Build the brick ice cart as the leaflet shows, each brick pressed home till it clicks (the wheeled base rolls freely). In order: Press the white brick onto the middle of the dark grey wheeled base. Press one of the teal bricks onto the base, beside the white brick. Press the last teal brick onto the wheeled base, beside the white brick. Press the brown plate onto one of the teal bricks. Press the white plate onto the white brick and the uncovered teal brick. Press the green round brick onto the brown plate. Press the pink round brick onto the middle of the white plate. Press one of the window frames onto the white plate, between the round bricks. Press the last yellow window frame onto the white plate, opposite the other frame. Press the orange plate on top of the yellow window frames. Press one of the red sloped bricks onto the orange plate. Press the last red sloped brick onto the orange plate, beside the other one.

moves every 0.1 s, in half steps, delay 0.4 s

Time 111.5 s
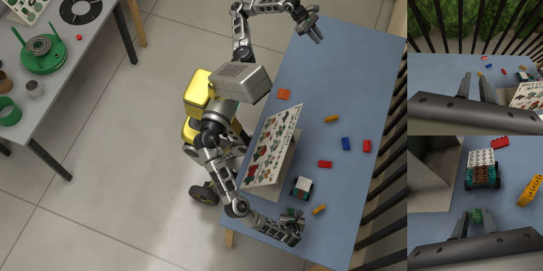C565 R584971366515567573598500480030e517901351 L619875537565558450439500421020e529882591

R511442518500524500500
R512452522501530499500
R514460524501532499500
R514466524500532500500
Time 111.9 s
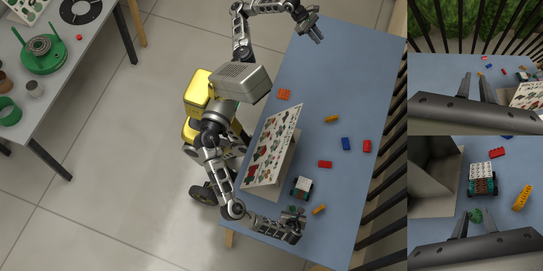C565 R585959368519567571597500474030e511894346 L619875537565558450439500421020e529882591

R514472524500532500500
R514476524500532500500
R512480522500532500500
R511490518501528499500
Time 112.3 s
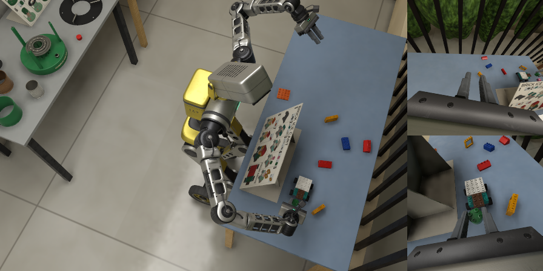C565 R588951372535567565588500453030e501888342 L619875537565558450439500421020e529882591

R508504512501522499500
R504516507501514501500
R503524503
R501522501500502500500
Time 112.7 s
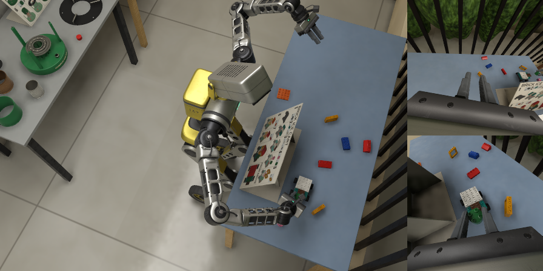C565 R591946377549567556575499434030e496885341 L619875537565558450439500421020e529882591

R500512500
hold
hold
hold
